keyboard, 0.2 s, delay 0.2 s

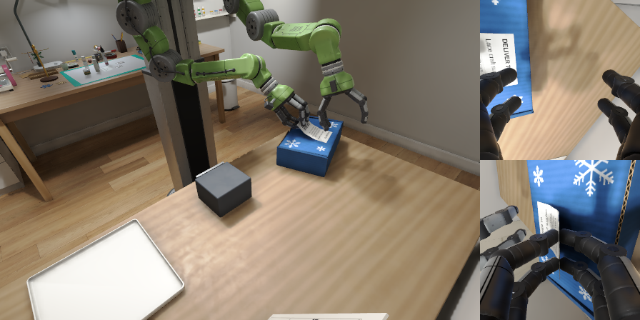R 188 443 803, 66 67 -34, -59 75 31, 0, tips 19 -7 145, 18 5 145, -18 5 146, -18 -7 146. L 301 407 729, 28 91 -32, 85 -39 -36, 92, tips 19 54 147, 18 -55 146, -18 -54 147, -18 55 147. Base. Camera 554, -3 59 81, 100 6 0

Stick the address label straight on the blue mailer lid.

R> a1 s1 q1 L> a3 f3 s1
